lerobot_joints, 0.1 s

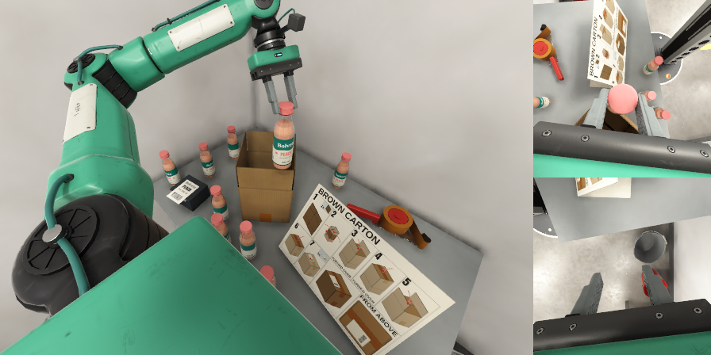R joints 74 57 -66 122 87 -102 -26, 482 -257 381, 1 1 -100, 100 -1 1, 55. L joints 102 72 -82 100 128 -99 -72, 500 371 532, -15 -50 -86, -95 31 -1, 37. Torso joints 767. Base. Head 44 46. Camera 113 57 799, 50 48 -72, 69 -72 0
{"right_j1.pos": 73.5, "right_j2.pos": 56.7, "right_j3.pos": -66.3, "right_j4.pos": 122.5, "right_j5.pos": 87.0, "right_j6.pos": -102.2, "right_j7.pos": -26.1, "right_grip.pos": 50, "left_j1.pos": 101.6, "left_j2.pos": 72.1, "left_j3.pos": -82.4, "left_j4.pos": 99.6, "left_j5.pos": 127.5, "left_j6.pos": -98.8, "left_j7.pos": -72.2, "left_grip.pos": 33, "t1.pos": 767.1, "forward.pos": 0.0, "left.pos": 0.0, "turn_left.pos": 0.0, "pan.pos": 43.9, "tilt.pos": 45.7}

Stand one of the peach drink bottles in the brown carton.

{"right_j1.pos": 73.5, "right_j2.pos": 56.7, "right_j3.pos": -66.3, "right_j4.pos": 122.5, "right_j5.pos": 87.0, "right_j6.pos": -102.2, "right_j7.pos": -26.1, "right_grip.pos": 50, "left_j1.pos": 100.7, "left_j2.pos": 72.4, "left_j3.pos": -81.9, "left_j4.pos": 92.4, "left_j5.pos": 125.2, "left_j6.pos": -99.6, "left_j7.pos": -72.6, "left_grip.pos": 24, "t1.pos": 767.2, "forward.pos": -0.1, "left.pos": -0.1, "turn_left.pos": 0.0, "pan.pos": 43.8, "tilt.pos": 45.7}
